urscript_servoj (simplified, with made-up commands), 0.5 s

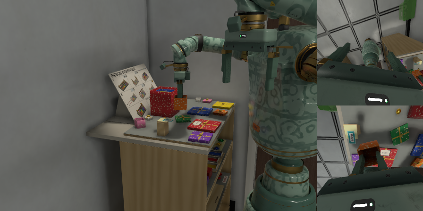R joints 108 54 -98 120 127 -105 115, 421 -228 185, 1 0 -100, -28 -96 0, 34. L joints 143 72 -104 110 -126 146 -168, 379 379 367, 1 0 -100, 50 -86 0, 110. Torso joints 316. Base. Camera 664 1004 502, -11 -95 -28, -99 12 -3
right: servoj([1.8806, 0.9445, -1.7128, 2.1020, 2.2213, -1.8350, 2.0101])
right: rq_move(177)
left: servoj([2.4979, 1.2582, -1.8201, 1.9222, -2.1937, 2.5540, -2.9293])
left: rq_move(0)
set_torso([0.316])
set_base([0.000, 0.000, 0.0000])

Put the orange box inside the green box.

right: servoj([2.0174, 1.1787, -1.7066, 1.9760, 2.4103, -2.0354, 1.8716])
right: rq_move(170)
set_base([0.000, 0.000, 0.0001])
